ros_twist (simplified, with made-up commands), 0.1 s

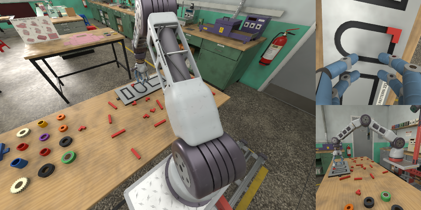R 932 -188 63, 1 2 -100, 98 22 1, 35, tips 18 -25 147, 18 26 147, -18 25 146, -18 -25 147. Base. Head -36 47. Camera 270 143 574, 55 -40 -74, -59 -81 0

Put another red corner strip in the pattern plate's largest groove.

twist: {linear: {x: -0.222, y: -0.158, z: 0.000}, angular: {x: -0.02, y: -0.05, z: 0.93}}
gripper: {position: 0.035}
thumb: {thumb_x: 0.000, thumb_y: 0.000, thumb_z: 0.000}
index: {index_x: 0.000, index_y: 0.000, index_z: 0.000}
middle: {middle_x: 0.000, middle_y: 0.000, middle_z: 0.000}
ring: {ring_x: 0.000, ring_y: 0.000, ring_z: 0.000}
cmd_vel: {linear: {x: 0.000, y: 0.000}, angular: {z: 0.00}}
head: {pan: 0.00, tilt: 0.00}
